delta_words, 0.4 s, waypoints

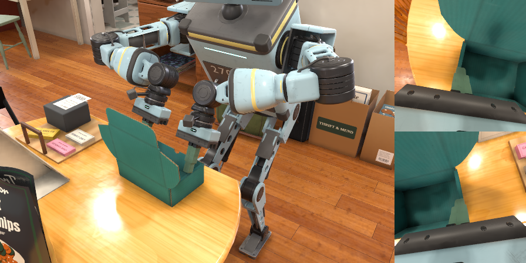R -173 607 935, -34 87 -35, -76 -4 64, 0. L -26 607 797, -27 88 -40, -77 5 64, 0. Base. Camera 690, 0 52 85, 100 0 0

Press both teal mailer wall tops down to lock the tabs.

R left 1 down 17 tipaway 1 tipright 1 open 1 L down 19 near 1 tipaway 1 tipright 1 open 1 B500500500
